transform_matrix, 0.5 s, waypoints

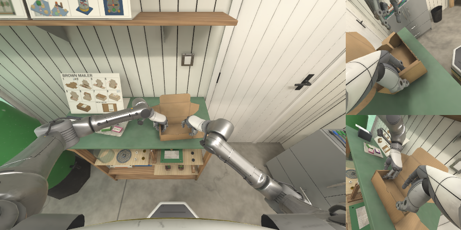R 527 -81 127, 21 20 -96, 73 62 29, 25, tips 14 22 134, 16 80 136, 7 47 80, -11 43 72. L 593 81 37, 0 6 -100, -5 100 6, 3, tips 17 -39 134, 28 -58 134, 5 -58 134, -12 -57 131. Base. Head 0 48. Camera 134 0 695, 67 0 -74, 0 -100 0
right matrix: -0.649 0.731 0.210 0.527 0.760 0.617 0.204 -0.081 0.019 0.292 -0.956 0.127; gripper: 0.025; thumb: 0.014 0.022 0.134; index: 0.016 0.080 0.136; middle: 0.007 0.047 0.080; ring: -0.011 0.043 0.072
left matrix: -0.999 -0.049 0.000 0.593 -0.049 0.997 0.057 0.081 -0.003 0.057 -0.998 0.037; gripper: 0.003; thumb: 0.017 -0.039 0.134; index: 0.028 -0.058 0.134; middle: 0.005 -0.058 0.134; ring: -0.012 -0.057 0.131
base: 0.000 0.000 0.000
head: 0.000 0.837

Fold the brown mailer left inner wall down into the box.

right matrix: -0.794 0.545 0.269 0.569 0.605 0.750 0.266 -0.196 -0.057 0.374 -0.926 0.117; gripper: 0.026; ring: -0.010 0.043 0.072
left matrix: -0.999 -0.049 -0.003 0.591 -0.049 0.997 0.058 0.080 0.000 0.058 -0.998 0.032; gripper: 0.000; thumb: 0.017 -0.073 0.118; index: 0.022 -0.043 0.127; middle: 0.005 -0.047 0.128; ring: -0.011 -0.053 0.130
